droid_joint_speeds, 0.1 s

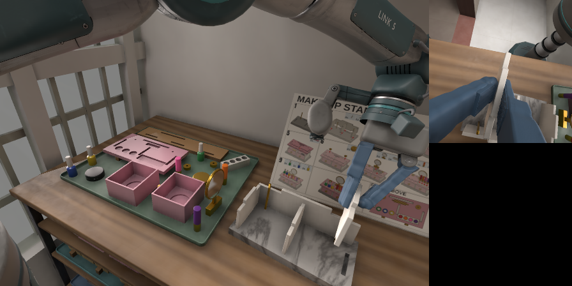R joints 37 65 46 -15 96 -32, 500 -438 211, -51 7 -86, 6 100 4, 7. Torso joints 298. Base. Camera 120 -390 483, 75 44 -49, 52 -85 4

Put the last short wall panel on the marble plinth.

[0.01, 0.03, -0.06, 0.00, 0.03, -0.02, 1.00, 0.000, 0.004, -0.041, 0.00]
